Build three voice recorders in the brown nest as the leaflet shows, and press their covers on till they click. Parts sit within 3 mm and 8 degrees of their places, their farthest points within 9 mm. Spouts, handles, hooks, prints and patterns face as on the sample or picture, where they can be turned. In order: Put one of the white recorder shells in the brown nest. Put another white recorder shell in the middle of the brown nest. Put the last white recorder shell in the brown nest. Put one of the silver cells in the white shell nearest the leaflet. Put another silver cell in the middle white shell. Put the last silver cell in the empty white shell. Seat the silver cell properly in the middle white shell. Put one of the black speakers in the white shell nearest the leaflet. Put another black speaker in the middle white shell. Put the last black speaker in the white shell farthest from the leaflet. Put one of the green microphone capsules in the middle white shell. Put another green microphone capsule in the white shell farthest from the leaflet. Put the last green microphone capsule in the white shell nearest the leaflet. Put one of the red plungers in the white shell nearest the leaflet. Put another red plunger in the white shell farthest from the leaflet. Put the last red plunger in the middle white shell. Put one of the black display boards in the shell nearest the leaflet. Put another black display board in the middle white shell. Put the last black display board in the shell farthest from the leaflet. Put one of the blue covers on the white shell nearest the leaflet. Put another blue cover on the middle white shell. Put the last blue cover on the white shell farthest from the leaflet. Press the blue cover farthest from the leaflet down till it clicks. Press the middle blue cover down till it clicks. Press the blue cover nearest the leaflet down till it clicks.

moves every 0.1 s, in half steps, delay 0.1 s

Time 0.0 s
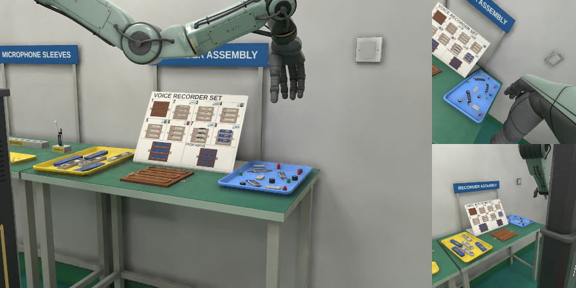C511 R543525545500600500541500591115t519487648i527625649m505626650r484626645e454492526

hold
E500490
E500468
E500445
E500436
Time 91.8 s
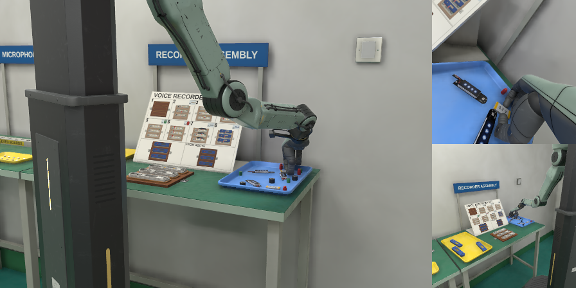C511 R565602626500600506505494600006t522537629i524572631m508552589r487548580e504527539

Rm500500496r500500496
Rt500503500i500496499
Rm500500496r500500496
Rm500500496
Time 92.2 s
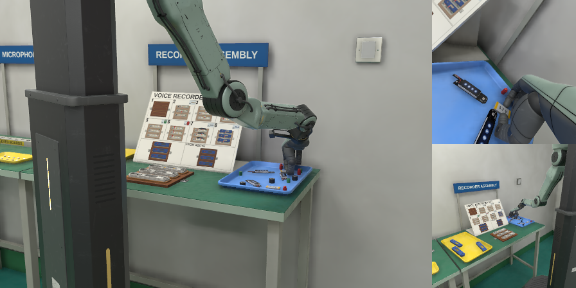C511 R565602626500600506505494600006t522537628i524572630m508552586r487548576e504527539

Rm500500496r500500497
Rm500500496r500501497
R500496500
R498486498t501503499m500501497r500501497
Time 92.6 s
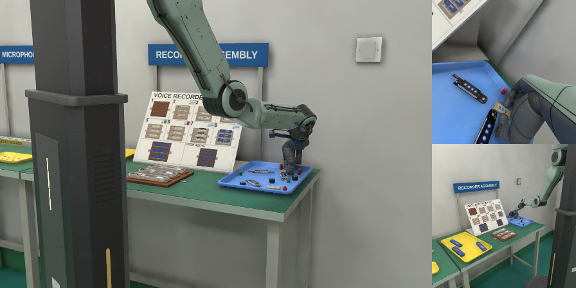C511 R565602626500600506505494600006t522537628i524572631m508552580r487549572e504527539

R492464494
R484446490500502500500t501505498i501496498r500501498
R464450478500504500500
R446462471500506500500
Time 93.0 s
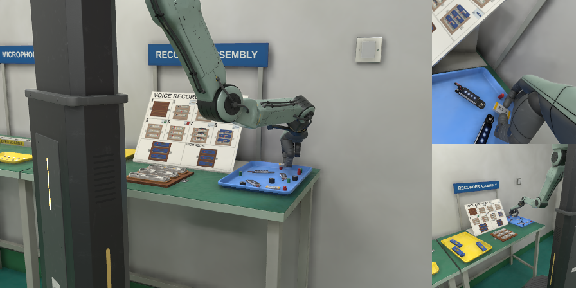C511 R563595625500600506505494600006t523537628i524571631m508553578r487550570e501530536

R428474465498508502500
R405488461498508502500
R389498461500510500500
R380500468500512500500
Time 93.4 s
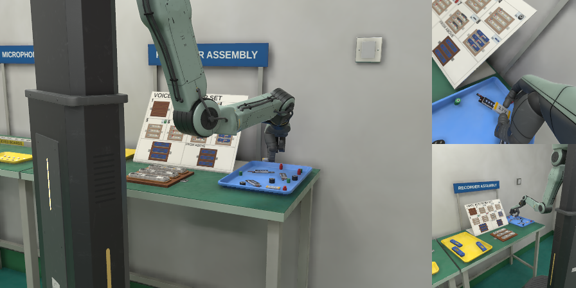C511 R544589617501600505512494599006t523538628i524571631m508553578r487550569e486538526

R378500474498512502500
R378502482498510502500
R380504488500510502500
R382502492500510502500
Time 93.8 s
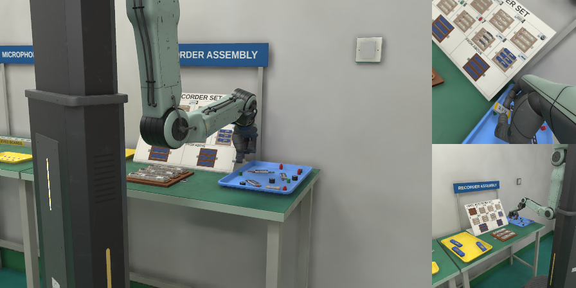C511 R521589612502600505520495598006t523538628i524571631m508553578r487550569e467542510

R386500495500510502500
R392500497500510502500
R398502499500508502500
R404502499500508502500
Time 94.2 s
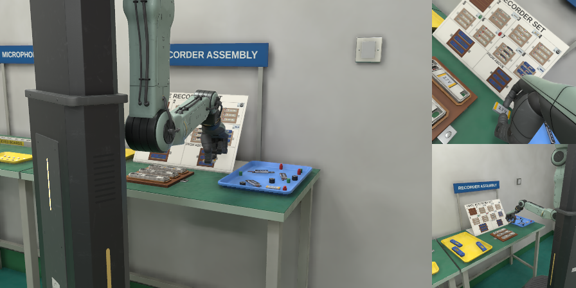C511 R493589610502600505529495596006t523538628i524571631m508553578r487550569e460542497

R406500499500508502500
R406500497500508502500
R406502495498508502500
R406504493498508502500
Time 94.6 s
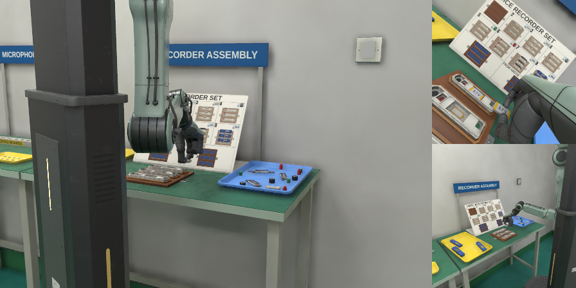C511 R474589610502600505534495594006t523538628i524571631m508553578r487550569e462542492

R416514495500508502500
R428530493500508502500
R454530495
R480522498
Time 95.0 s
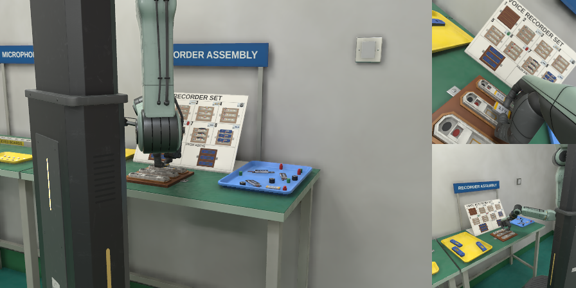C511 R454593608503600504541495591006t523538628i524571631m508553578r487550569e465542493

R494512500
hold
hold
hold
hold
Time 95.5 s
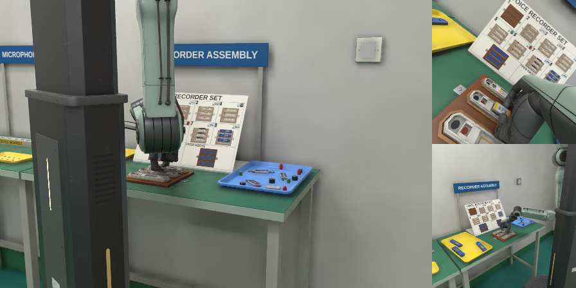C511 R452595608502600504541495591006t523538628i524571631m508553578r487550569e466542493

R502502500500502500500
R502506500498504500500
R500506502498504502500
R500504502
hold
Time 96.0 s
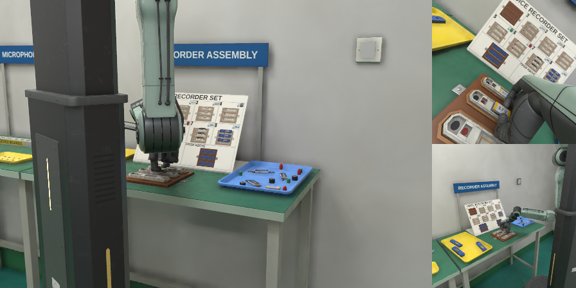C511 R452596609501600503543497590006t523538628i524571631m508553578r487550569e465542494

hold
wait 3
Rt500502499i500498499
R500502498t500499500i500499500
Ri500501500
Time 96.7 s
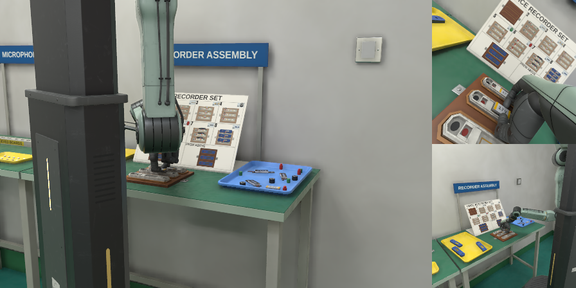C511 R453597609501600503543497590006t523537628i524572631m508553578r487550569e465542494

R500500500t500499500
Rt500499500i500502500
Rt500499500
Rt500496500i499504500
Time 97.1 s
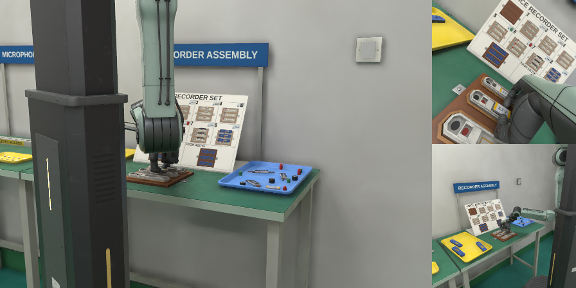C511 R453597608501600503543497590009t522536629i524573631m508553578r487550569e466542494

Rt500497500i499505500m500499504r500499504
Rt500499500m500500507r500499507
Rt500501500m500500507
Rm500500507r500499506
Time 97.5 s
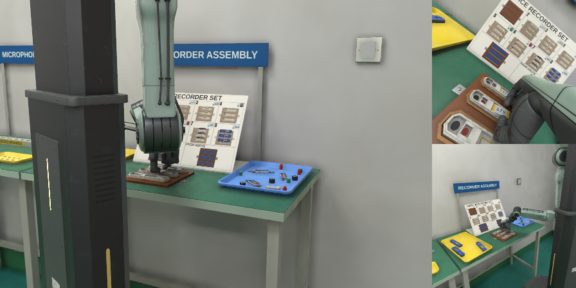C511 R453597608501600503543497590013t522533629i523578631m508553582r487549573e466542494

R500502500r500499504
hold
Rm500500501r500500502
Rm500500501r500500501
hold
R500496500
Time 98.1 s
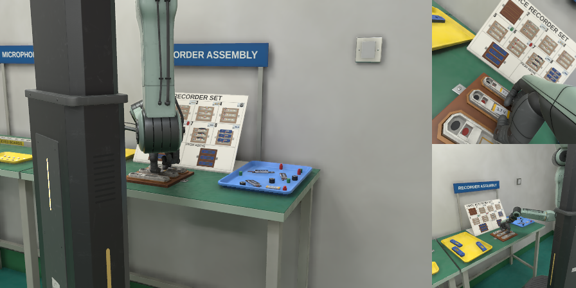C511 R453597608501600503543497590013t522534629i523579631m508552589r487548580e466542494

R500488500
R510476500t500499500i500501499
R524462502
R550464503i500501500
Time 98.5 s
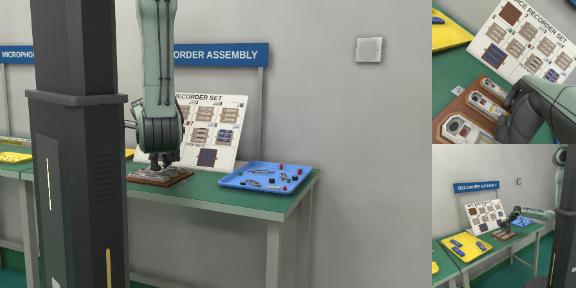C511 R453594609501600503543497590013t522534629i523579631m508552589r487548580e465542494

R582480501500498498500
R598492495
R600498487502498500500
R596500481
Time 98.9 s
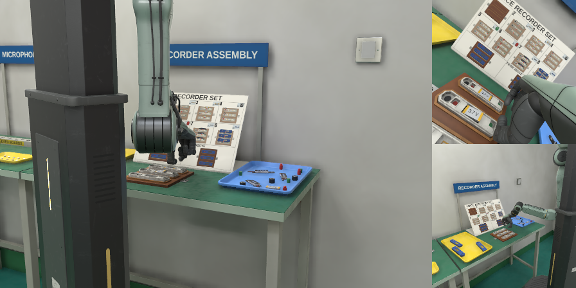C511 R469589608501600503542497591014t522533629i523580631m508552589r487548580e463542492

R594500473502498498500
R592500469
R590500463500498498500
R586500461
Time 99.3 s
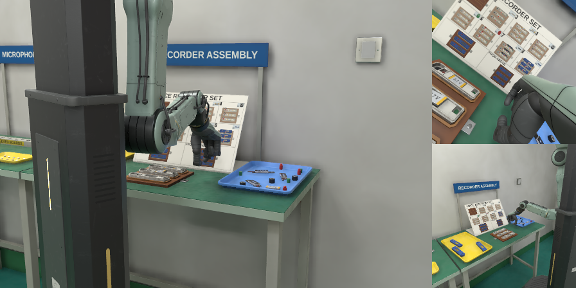C511 R491589603501600504540496592014t522533629i523580631m508552589r487548580e458541489

R583500459
R581500457500498498500
R581500455
R585500453500498498500
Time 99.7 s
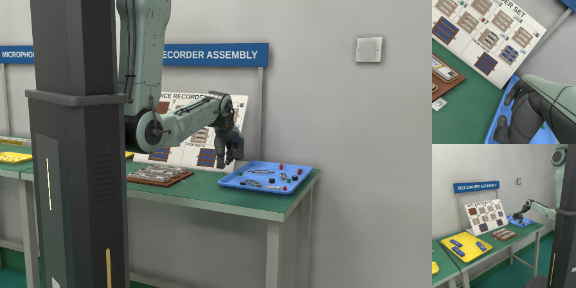C511 R509589594501600505538495592014t522533629i523580631m508552589r487548580e453541491

R587500451
R591502451498498498500
R595502453498498498500
R589512457498498498500
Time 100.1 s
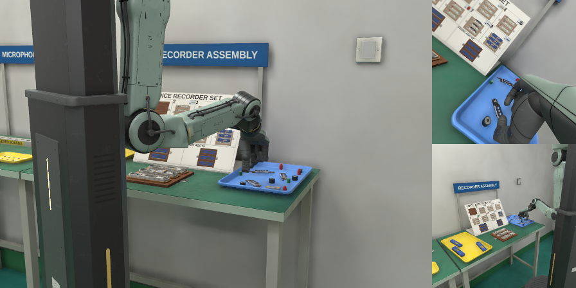C511 R529589583501600505537495593014t522533629i523580631m508552589r487548580e454542498

R572526467
R548532481
R522526492
R506516498500500498500
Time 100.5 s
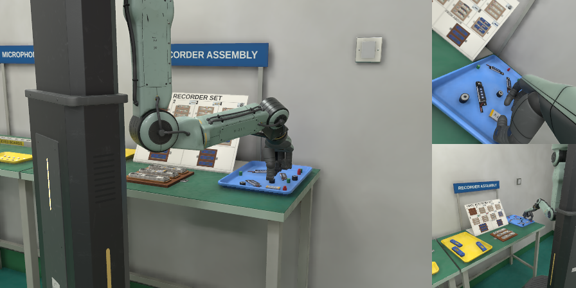C511 R545594575501600505536495593014t522533629i523580631m508552589r487548580e461543504

hold
hold
hold
hold
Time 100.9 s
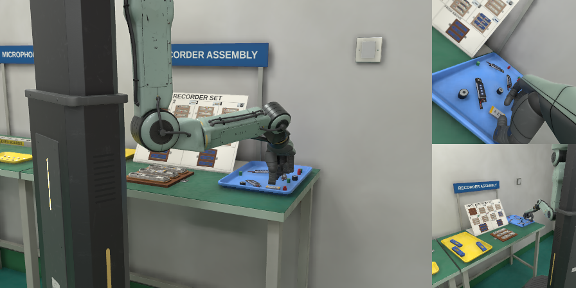C511 R546596575502600505536495593014t522533629i523580631m508552589r487548580e462543504

hold
R500492500
R500484500
R500482500
R500484500
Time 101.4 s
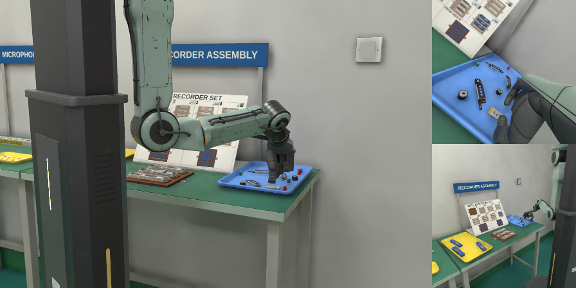C511 R546594575502600505536494593014t522533629i523580631m508552589r487548580e462543504

hold
hold
R500500500
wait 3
Re500490500
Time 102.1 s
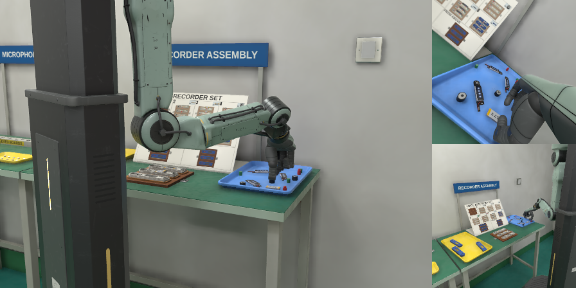C511 R546592575502600505536495593014t522533629i523580631m508552589r487548580e462543504

R500502500e500480500
Re500474500
Re500470500
Re500466500
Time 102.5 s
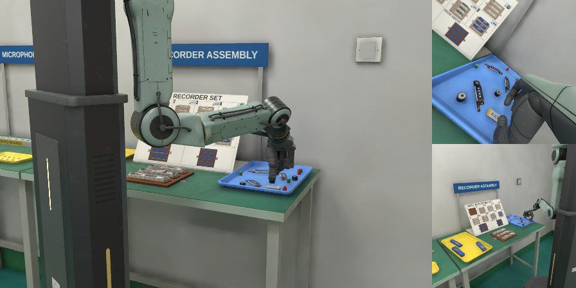C511 R546592575502600505536495593014t522533629i523580631m508552589r487548580e462539504

Re500464500
Re502462500
Re502460502
Re504460502
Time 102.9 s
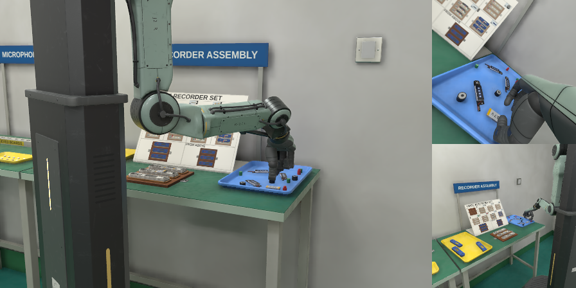C511 R546592575502600505536495593014t522533629i523580631m508552589r487548580e462531504

R500500500e504462502
Re504464502
Re504468502
R500498500e504474502
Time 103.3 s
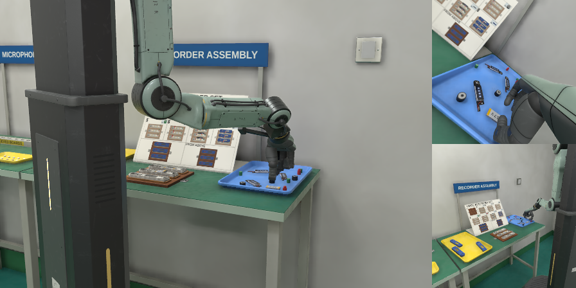C511 R546592575502600505536495593014t522533629i523580631m508552589r487548580e463522505

Re502482502
hold
hold
hold
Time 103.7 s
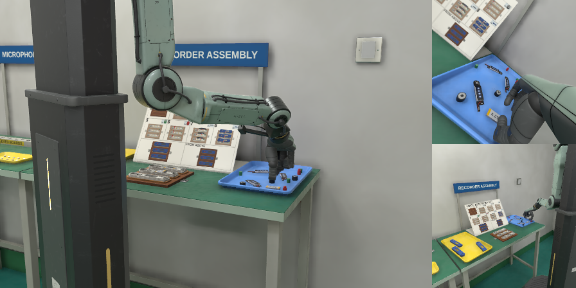C511 R546592575502600505536495593014t522533629i523580631m508552589r487548580e464518505

hold
R498502496494500502500t500501500i500498500
R494504492486500504500i500498499
R492508488476500510500t500504499i500496499m500500497r500500497
